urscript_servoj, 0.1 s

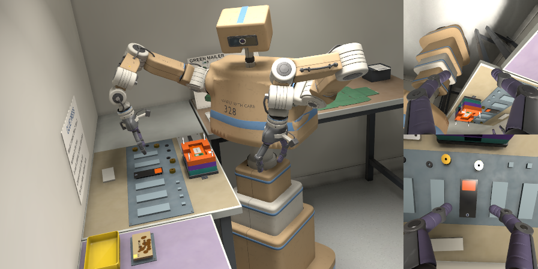R joints 132 33 -130 90 -73 45 90, 394 -296 128, -18 15 -97, 63 78 0, 62, tips 0 -39 146, 0 39 146. L joints 143 43 -125 103 -73 44 -46, 376 288 183, -5 -24 -97, 97 -23 1, 68, tips 0 43 146, 0 -42 147. Torso joints 396. Base. Camera 1380 949 810, -67 -63 -39, -64 76 -12
servoj([2.3100, 0.5765, -2.2748, 1.5789, -1.2763, 0.7936, 1.5659]) # right
rq_move(130) # right
set_thumb([0.000, -0.039, 0.146]) # right
set_index([0.000, 0.039, 0.146]) # right
servoj([2.4933, 0.7483, -2.1842, 1.7895, -1.2694, 0.7733, -0.7982]) # left
rq_move(118) # left
set_thumb([0.000, 0.043, 0.146]) # left
set_index([0.000, -0.042, 0.147]) # left
set_torso([0.396])
set_base([0.000, 0.000, 0.0000])

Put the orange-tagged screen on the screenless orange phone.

servoj([2.2302, 0.6156, -2.2611, 1.6166, -1.2246, 0.7044, 1.5993]) # right
set_index([0.000, 0.039, 0.147]) # right
rq_move(116) # left
set_base([0.000, 0.000, -0.0004])
